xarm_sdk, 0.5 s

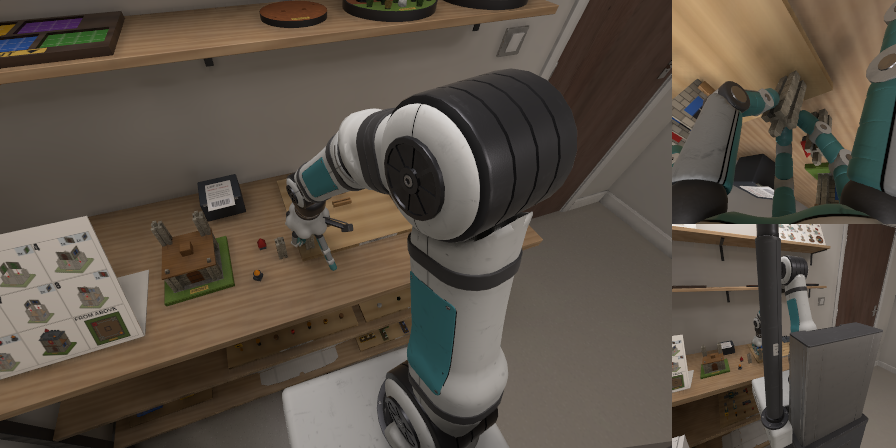R 531 79 73, 30 0 -95, -3 100 -1, 24, tips 0 -21 147, 111 -36 131, 12 16 148, -11 16 148, -112 -36 130. Base. Head -18 49. Camera 15 164 717, 62 -20 -76, -30 -95 0
arm.set_servo_cartesian([530.8, 79.3, 72.9, -179.6, 17.7, -178.2])
arm.set_gripper_position(131)
arm.move_thumb(0.0, -21.2, 147.3)
arm.move_index(110.9, -35.9, 131.0)
arm.move_middle(11.6, 16.1, 147.9)
arm.move_ring(-11.5, 15.9, 147.8)
arm.move_little(-112.4, -36.2, 129.5)
base.move(0.0, 0.0, 0.0)
head.move(-17.7, 49.4)

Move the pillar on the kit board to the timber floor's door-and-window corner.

arm.set_servo_cartesian([530.6, 79.7, 79.8, -179.6, 17.7, -178.2])
arm.set_gripper_position(33)
arm.move_thumb(0.0, -8.9, 140.4)
arm.move_index(103.9, -33.2, 137.0)
arm.move_middle(5.8, 7.0, 141.3)
arm.move_ring(-5.3, 6.7, 141.6)
arm.move_little(-106.4, -34.2, 134.5)
base.move(-0.2, -0.2, 0.0)
head.move(-17.5, 49.3)
